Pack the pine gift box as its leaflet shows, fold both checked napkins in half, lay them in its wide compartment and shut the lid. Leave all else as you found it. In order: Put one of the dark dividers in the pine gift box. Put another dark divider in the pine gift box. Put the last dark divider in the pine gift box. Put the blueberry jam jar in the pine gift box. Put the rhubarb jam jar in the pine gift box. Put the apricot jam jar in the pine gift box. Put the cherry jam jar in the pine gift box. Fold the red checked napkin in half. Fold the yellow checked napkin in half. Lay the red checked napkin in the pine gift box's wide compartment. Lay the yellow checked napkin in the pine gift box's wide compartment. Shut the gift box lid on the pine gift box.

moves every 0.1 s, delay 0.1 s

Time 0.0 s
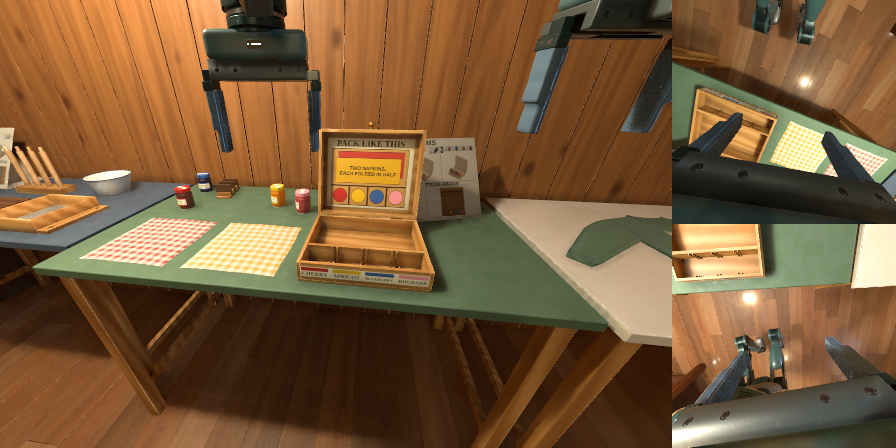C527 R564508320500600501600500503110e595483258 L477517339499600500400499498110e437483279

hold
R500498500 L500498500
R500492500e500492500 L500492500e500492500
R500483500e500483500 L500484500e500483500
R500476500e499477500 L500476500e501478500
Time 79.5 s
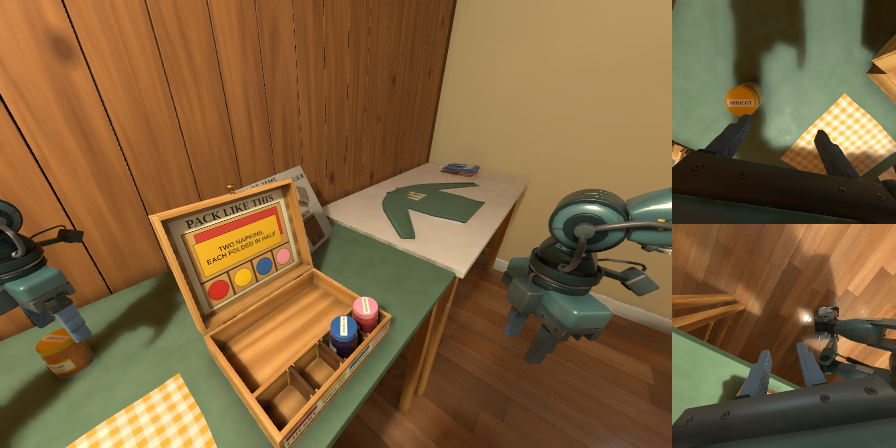C527 R570585312500600500502500400036e616504259 L378592327501600501596500471089e365546252

L464512513500488501500
L473509510500491501500
L485505506500495501500
hold
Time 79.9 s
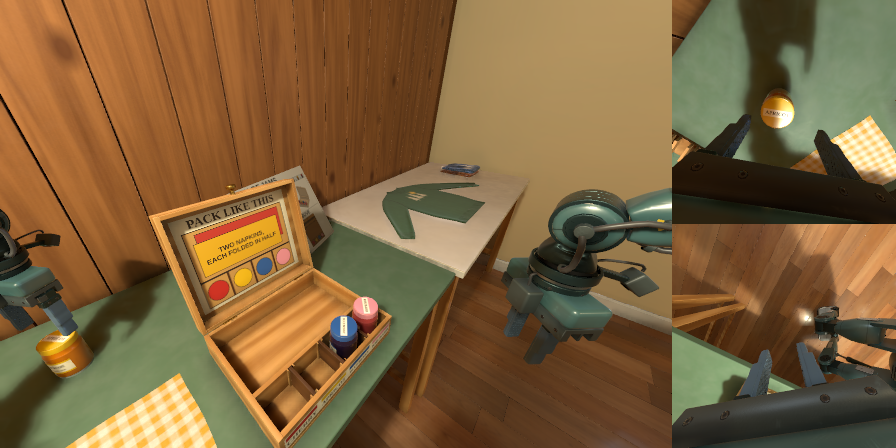C527 R570586312500600500502500400036e616504259 L364596332500600500599500487089e367547257

hold
hold
L498508502
L496517504
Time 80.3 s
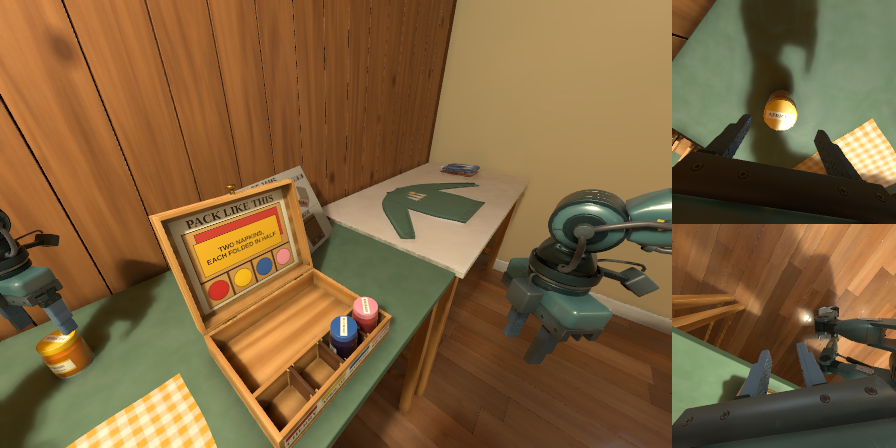C527 R570586312500600500502500400036e615504259 L363597333500600500599500487089e367547257

L496525503
L497526502
L499523501
L500519501
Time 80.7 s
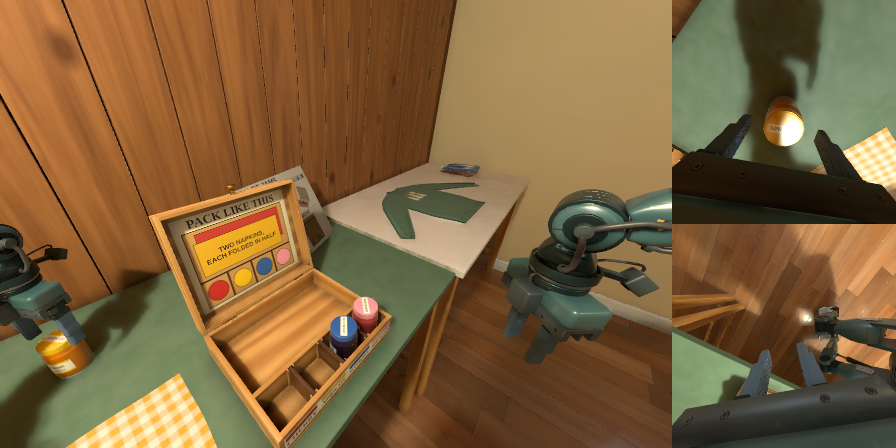C527 R570586312500600500502500400036e616504259 L362607334500600500599500487089e367550258

L500511500
hold
hold
L500500500500500500460
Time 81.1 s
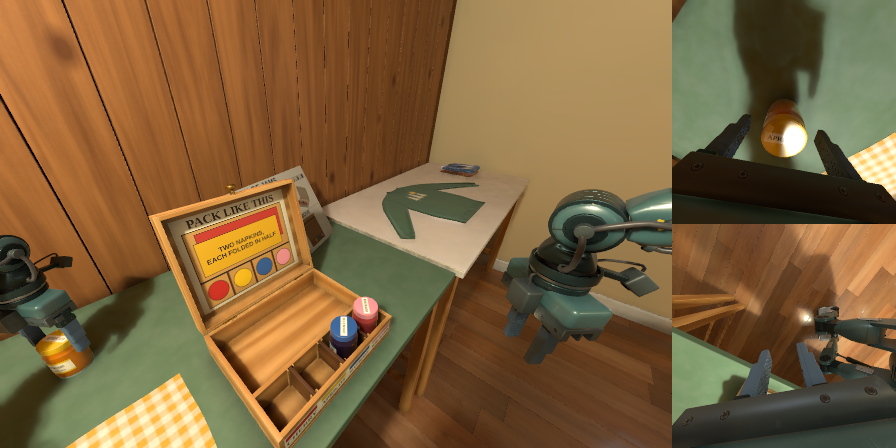C527 R570586312500600500502500400036e615504259 L362610334500600500599500487089e367550258

L500500500500500500460
L500500500500500500460
L500500500500500500460
L500500500500500500460
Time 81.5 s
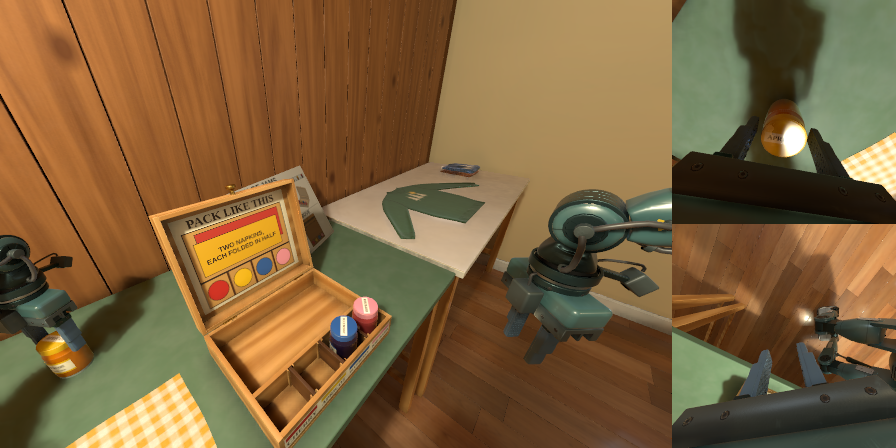C527 R570586312500600500502500400036e615504259 L362610334500600500599500487064e367550258

L500500500500500500460
L500500500500500500490
L500500500500500500490
L500500500500500500490
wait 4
L503489496500503500500
L507478493500506500500
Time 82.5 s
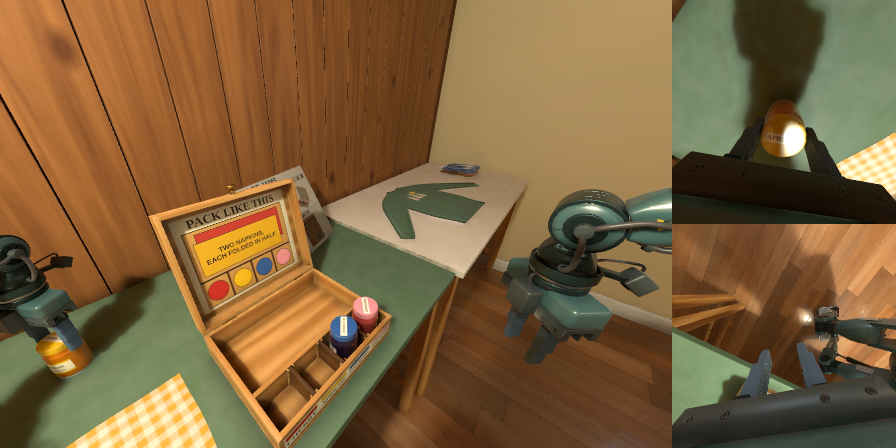C527 R570586312500600500502500400036e616504259 L362610334500600500599500487055e367550258

L514474488500512500500
L521479483500516499500
L525485481500519499500
L525489482500519500500
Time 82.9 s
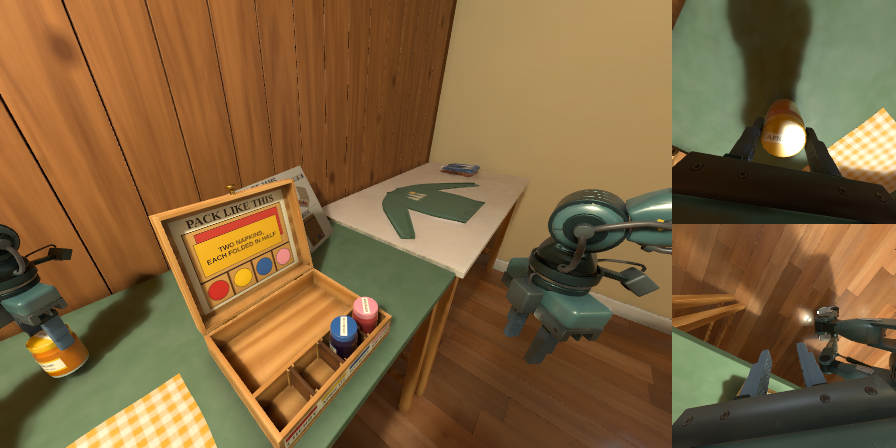C527 R570586312500600500502500400036e616504259 L368601328500600500595500469055e365548251

L527492483500520500500
L528493484499519499500
L530493487499519499500
L532492490500519500500
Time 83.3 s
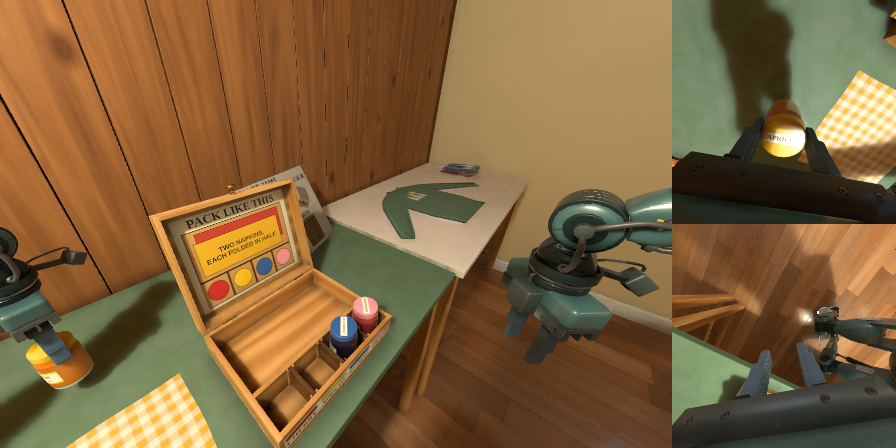C527 R570585312500600500502500400036e616504259 L380598321500600500583500444055e364547247

L535491492500520500500
L538491493500519500500
L542490495500519499500
L546489496500519499500e503497517
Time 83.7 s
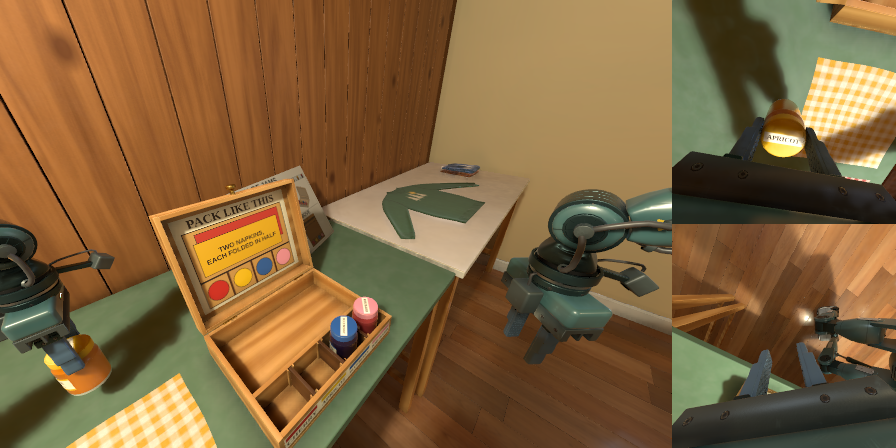C527 R570585312500600500502500400036e616504259 L394595317500600500564500423055e364547249

L551489496500518500500e506497524
L554490496500515500500e508498528
L555491494500512500500e510499531
L555492493500509500500
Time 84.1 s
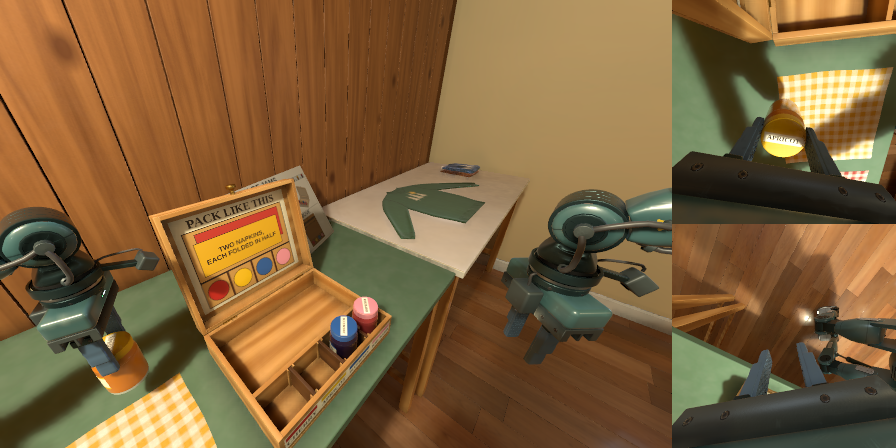C527 R570585312500600500502500400036e615503259 L416591315500600500543500410055e368546260

L555494492500505500500
L555495492
L555496494
L556496497
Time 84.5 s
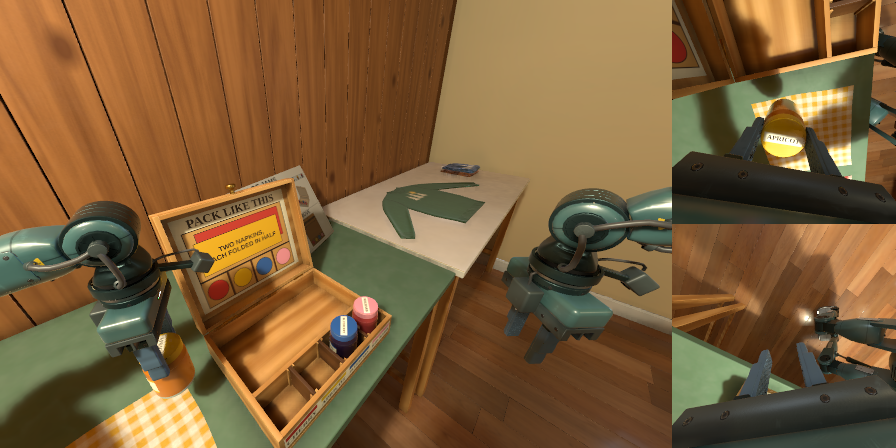C527 R570585312500600500502500400036e615503259 L439589311500600500538500407055e376546276

L556496501500498500500e535496545
L555496505500497500500e541495542
L554496510500497499500e542494538
L554498514500497499500
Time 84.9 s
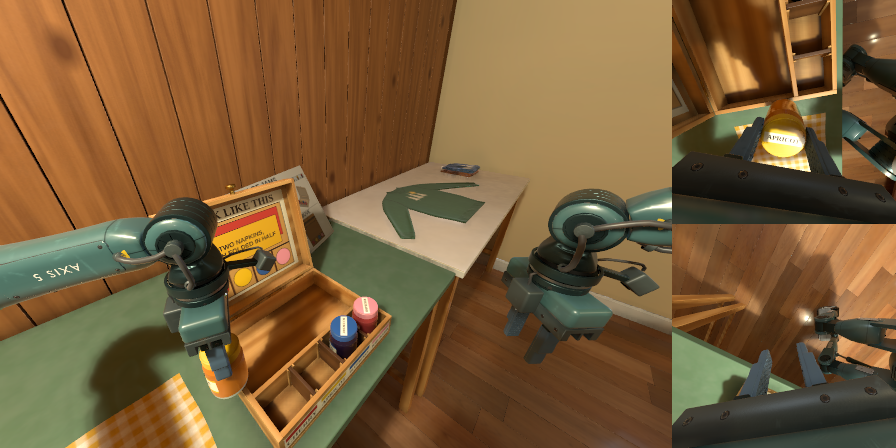C527 R570585312500600500502500400036e615503259 L462587312499600500540500408055e393544293

L552501518500497500500
L549506519500497500500
L537511516
L525514512
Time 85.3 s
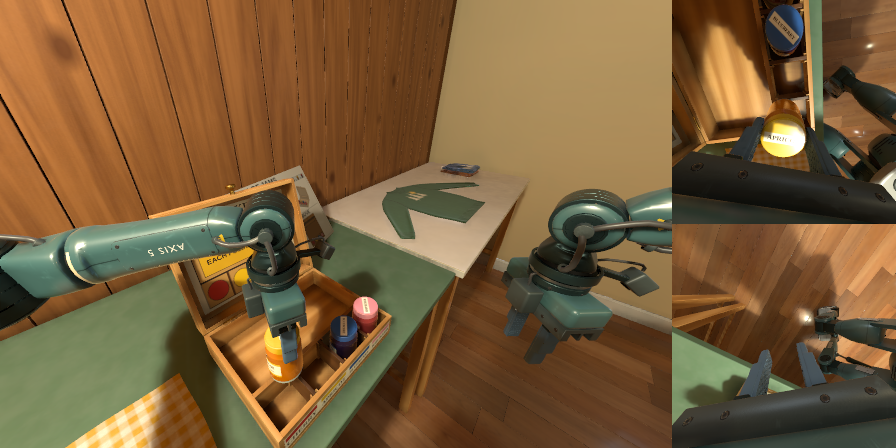C527 R570585312500600500502500400036e615503259 L481588318499600499544500410055e408544302

L512510507
hold
hold
hold
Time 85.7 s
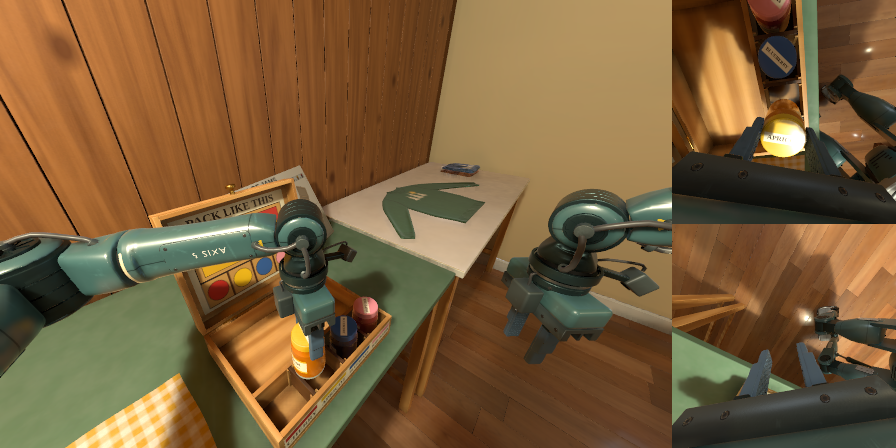C527 R570585312500600500502500400036e615503259 L488592321500600500544500410055e414546305

L500499500500499500500
L501500500
L504505502
L507512504
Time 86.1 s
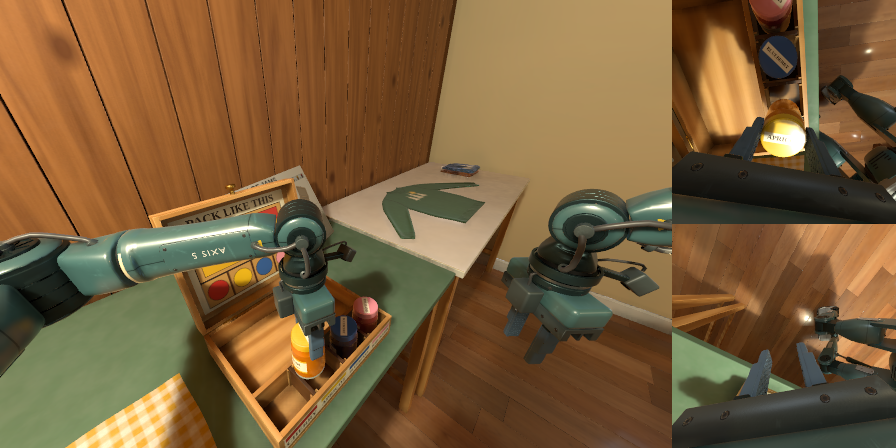C527 R570585312500600500502500400036e615503259 L488593321500600500545500411055e415546305

L506519503
L503523501
L500525500
L500524500
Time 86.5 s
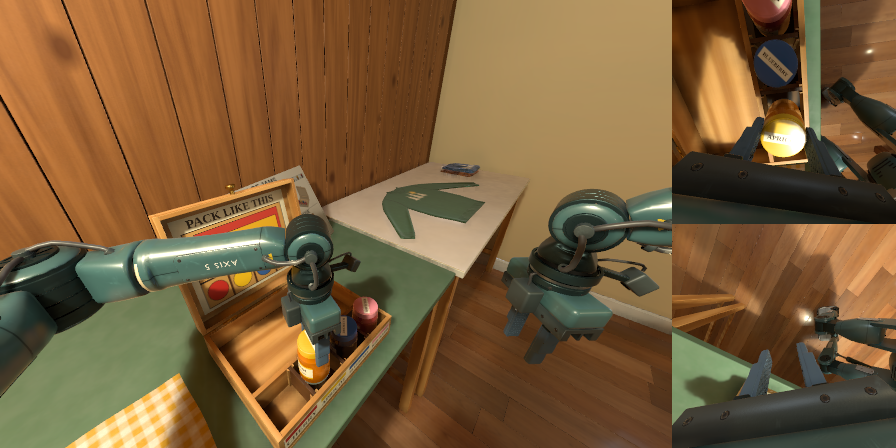C527 R570585312500600500502500400036e615503259 L490600322500600500545500411055e416550305

L500519500
L500513500500500500519
L500506499
L499503500
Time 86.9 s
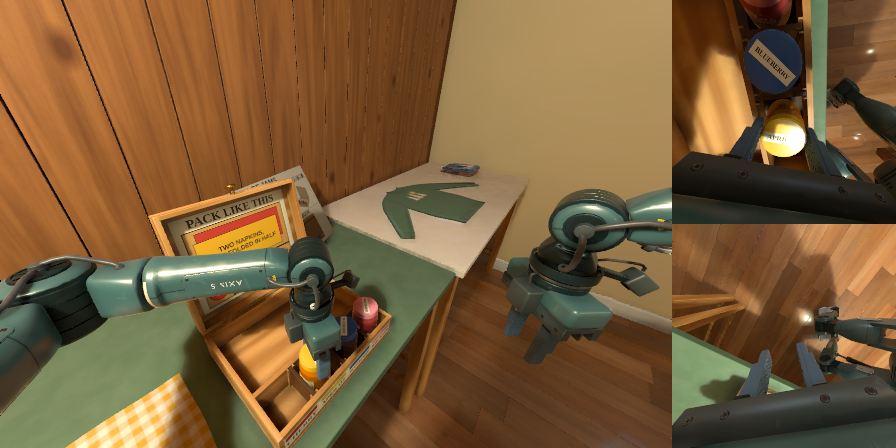C527 R570585312500600500502500400036e615504259 L490608322500600500545500411064e416554305

hold
hold
hold
L500488500
